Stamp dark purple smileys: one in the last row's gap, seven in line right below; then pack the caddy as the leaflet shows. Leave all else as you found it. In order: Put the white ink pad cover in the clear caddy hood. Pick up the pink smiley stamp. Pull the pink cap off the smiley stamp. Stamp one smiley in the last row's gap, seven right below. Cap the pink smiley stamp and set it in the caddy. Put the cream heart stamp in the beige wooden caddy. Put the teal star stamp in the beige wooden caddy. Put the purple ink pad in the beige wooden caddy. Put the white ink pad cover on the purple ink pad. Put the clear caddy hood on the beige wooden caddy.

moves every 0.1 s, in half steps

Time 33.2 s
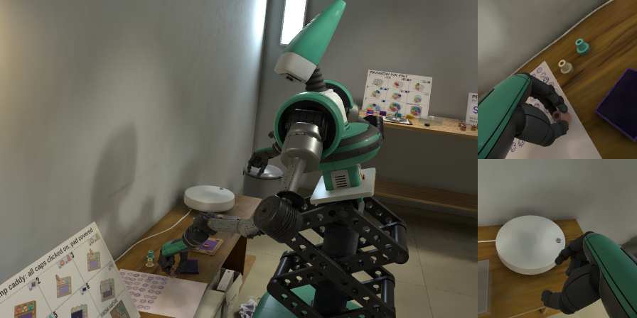C515 R535652756468591472434500575028t515517624i515577625m506543574r490541566l478539559e646587729 L470694601500600504597501476010t515466624i524443625m506440625r490457557l478458552e542612531

L502528498i499503499r500500499l500500499
L502524500i499504499
L502512500m499506498
Lt501488496m499506498
Lt501486496i499504499m499507498
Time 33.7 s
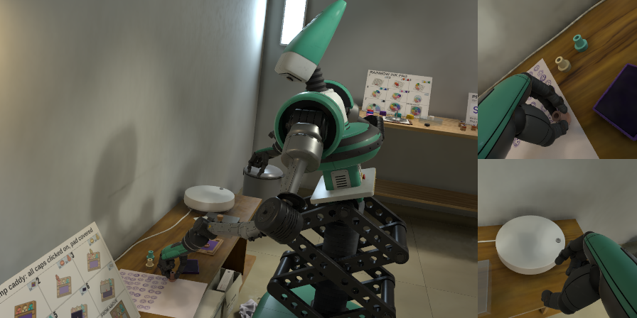C515 R535652756468590472434500575028t515517624i515577625m506543574r490541566l478539559e646587729 L470697601499600504597502476009t515466624i524443625m506441624r490457556l478458551e542613532

Lt502484495i499505499m500507497
L502508498
L502496498t501486495
L500480498t501488497i499504499m500506498
L503468508t501490497i499503499m500506498
